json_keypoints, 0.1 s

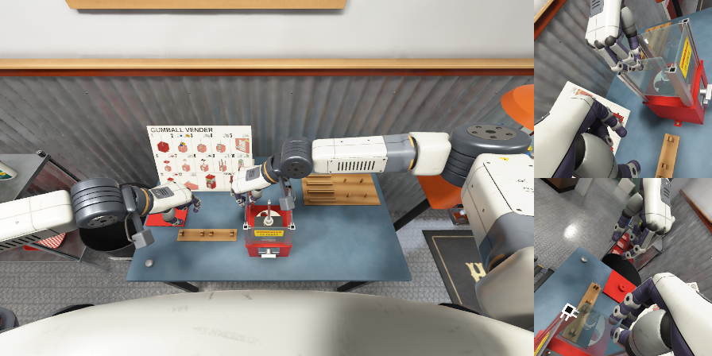R 409 60 319, 1 11 -99, 3 99 11, 0, tips 15 38 124, 25 51 126, 6 52 125, -10 43 56, -22 41 51. L 362 213 329, 0 0 -100, -71 71 0, 20, tips 15 -23 124, 15 -71 125, 6 -44 74, -10 -40 66, -21 -39 59. Base. Head 0 56. Camera 121 0 864, 56 0 -83, 0 -100 0
{"right": {"points": [408.6, 46.5, 438.3, 409.1, 50.1, 318.0, 409.8, 70.0, 320.2], "thumb": [15.0, 38.0, 123.7], "index": [24.7, 50.9, 125.5], "middle": [5.7, 51.9, 124.9], "ring": [-9.9, 43.0, 56.3], "little": [-21.6, 41.3, 51.1]}, "left": {"points": [362.2, 213.2, 448.6, 348.2, 227.0, 328.6, 376.5, 198.8, 328.7], "thumb": [14.9, -22.6, 124.3], "index": [15.0, -71.4, 124.9], "middle": [6.4, -43.6, 74.3], "ring": [-9.6, -40.1, 65.6], "little": [-21.3, -39.3, 59.2]}, "base": [0.0, 0.0, 0.000], "head": [-0.002, 0.977]}

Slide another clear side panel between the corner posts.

{"right": {"points": [408.4, 46.5, 408.3, 409.2, 50.1, 288.0, 409.8, 70.0, 290.2], "thumb": [16.2, 49.8, 119.8], "index": [21.7, 43.9, 122.5], "middle": [5.6, 46.5, 122.3], "ring": [-10.1, 42.5, 55.8], "little": [-20.9, 40.4, 51.9]}, "left": {"points": [362.2, 213.2, 448.6, 348.3, 227.0, 328.6, 376.5, 198.9, 328.7], "thumb": [15.0, -22.4, 124.3], "index": [14.9, -71.0, 124.8], "middle": [6.1, -44.0, 74.0], "ring": [-9.6, -40.1, 65.2], "little": [-20.7, -39.5, 59.4]}, "base": [0.0, -0.2, 0.000], "head": [-0.003, 0.977]}
